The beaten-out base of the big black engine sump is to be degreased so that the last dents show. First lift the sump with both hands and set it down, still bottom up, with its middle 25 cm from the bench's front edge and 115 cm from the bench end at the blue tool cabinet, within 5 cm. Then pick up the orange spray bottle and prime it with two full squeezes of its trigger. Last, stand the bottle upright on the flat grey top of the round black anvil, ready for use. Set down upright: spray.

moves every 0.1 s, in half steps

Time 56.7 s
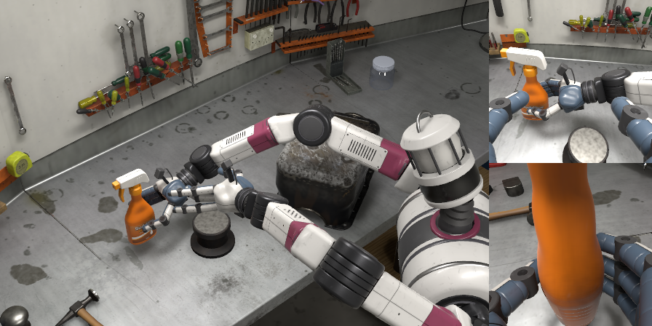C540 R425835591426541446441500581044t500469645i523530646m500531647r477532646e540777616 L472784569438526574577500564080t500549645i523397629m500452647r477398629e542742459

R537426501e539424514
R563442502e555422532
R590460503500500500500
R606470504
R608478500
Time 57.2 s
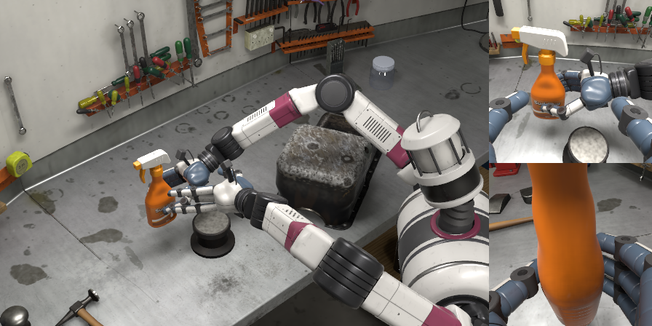C540 R443821592425540447442500581044t500469645i523530646m500531647r477532646e556759627 L472784569438526574577500564080t500549645i523397629m500452647r477398629e542742459

R598480500
R572486498
R548490498
R523496498
hold
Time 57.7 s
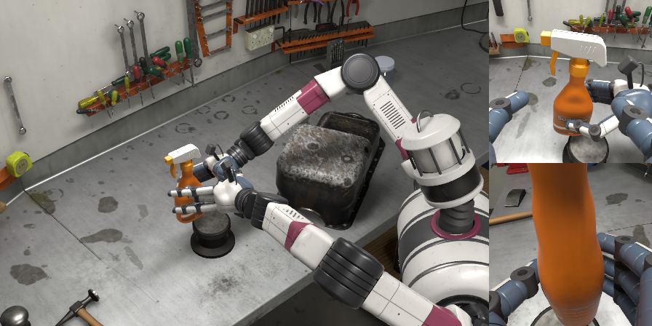C540 R459818592426540447442500581044t500469645i523530646m500531647r477532646e570755638 L472784569438526574577500564080t500549645i523397629m500452647r477398629e542742459

hold
hold
L494502512t500498500m500503500
L485506523500498500500t500493500i500503503m500510500r500503503
R501498502 L472512540499498498500t500496500i500501501m500505500r500501500
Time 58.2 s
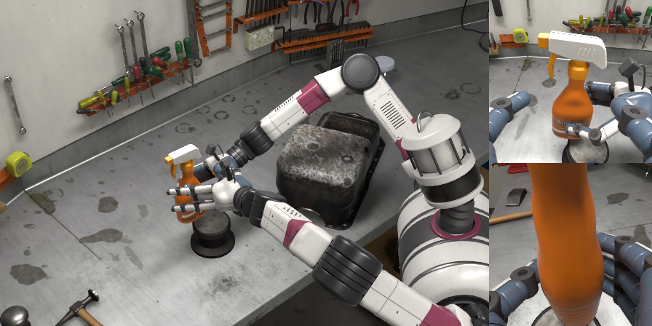C540 R459818591426541446441500581044t500469645i523530646m500531647r477532646e570755637 L471785571438526574576500565075t500548645i523398629m500455647r477398630e541743462

L464514550497496500500t500488499i500504504m500516498r500504503
L461516552t500502500i500499499m500495500r500499499
L461516549500498500500t500504500m500493500r500498498
L462516544r500494495
L468512537r500496496
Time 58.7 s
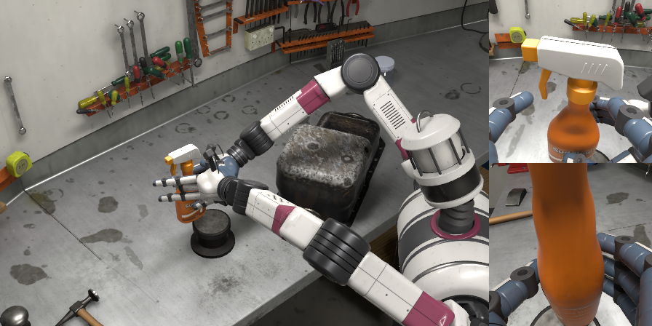C540 R459818592426541446441500581044t500469645i523530646m500531647r477532646e570754637 L460789584437527572575500566073t500546645i523398630m500455647r477401633e538749478

L480510527
R502498499 L486506515r500498498
hold
L498500501
hold
